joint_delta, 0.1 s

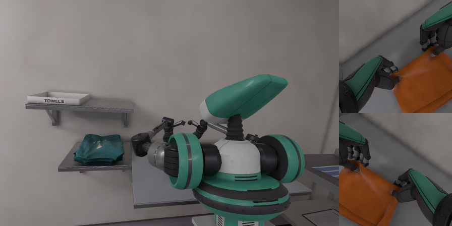R joints 93 22 -69 65 70 -77 39, 667 -62 871, -29 19 -94, 96 11 -27, 3, tips 15 40 124, 19 58 126, 4 57 125, -12 51 120, -28 54 109. L joints 92 25 -69 69 70 -76 39, 664 73 871, -26 -19 -95, -96 12 25, 3, tips 18 -41 123, 22 -60 125, 3 -58 125, -12 -53 120, -27 -56 109. Torso joints 162. Base. Camera -509 410 1354, 95 -24 -19, -22 -97 9

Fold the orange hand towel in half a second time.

R498477500450504508475497t504530485i501481493m501490496r500499499l500499500 L500475498447504505472497t502472486i498518493m501508496r500500500l500500500 B500500500
